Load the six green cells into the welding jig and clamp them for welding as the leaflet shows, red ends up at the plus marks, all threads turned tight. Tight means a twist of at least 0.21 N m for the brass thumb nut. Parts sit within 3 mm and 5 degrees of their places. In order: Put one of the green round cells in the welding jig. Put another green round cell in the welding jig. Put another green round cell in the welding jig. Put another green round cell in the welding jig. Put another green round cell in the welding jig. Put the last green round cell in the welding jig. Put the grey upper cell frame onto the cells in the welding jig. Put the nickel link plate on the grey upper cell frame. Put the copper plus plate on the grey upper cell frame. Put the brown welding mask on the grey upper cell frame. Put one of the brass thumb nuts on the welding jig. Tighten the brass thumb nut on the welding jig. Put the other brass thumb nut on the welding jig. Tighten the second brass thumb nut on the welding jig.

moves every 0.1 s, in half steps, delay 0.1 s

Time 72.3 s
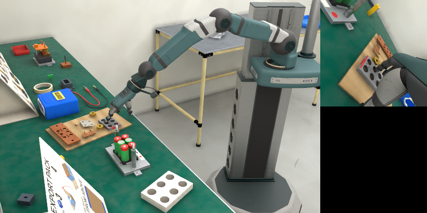C529 R458690568481596519419495442072t515488623i515606624m507544574e562594600

R515504517
R515504517499502498500i501497501
R514498513i501496502
R505482506
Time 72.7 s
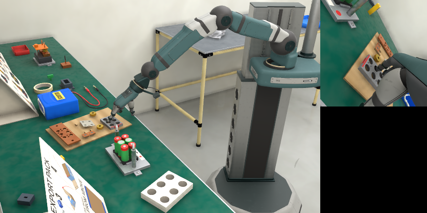C529 R461690570481596519418495442073t515488623i514608623m507544574e563591601

R492472497502498499500t500506502i501491503
R469474480503496496500i500490501
R456482467504494495500t500513501i500486501
R459492469504494495500t500512500
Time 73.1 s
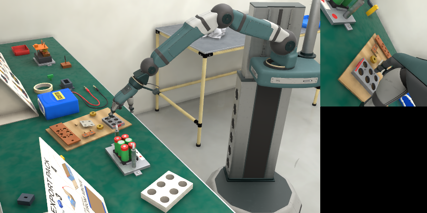C529 R459685569482596520419496442064t515492624i515599626m507544574e563591601

R474494480503496496500i500496500
R488496490t500499500i500497500
Rt500499500i500499500
Rt500505500i500496500m500500499
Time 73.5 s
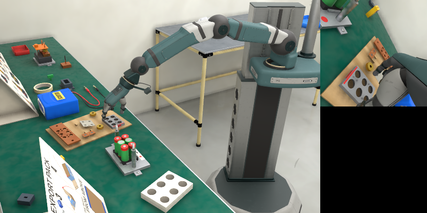C529 R453684565484596521421500439049t515503625i515589626m507544574e560600599

Rt500513500i500491500m500500497
R500504500t500518500i500485500
R499520498501498502500t500498500i500504500m500500501
R501532497
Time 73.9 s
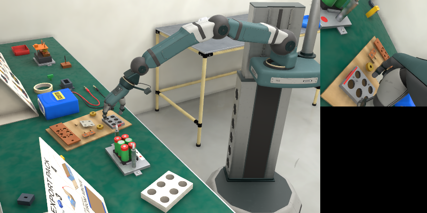C529 R453685564484596521421500439035t515512625i515580626m507544572e560601599

R502528499
R500518500
R500508500
R500502500
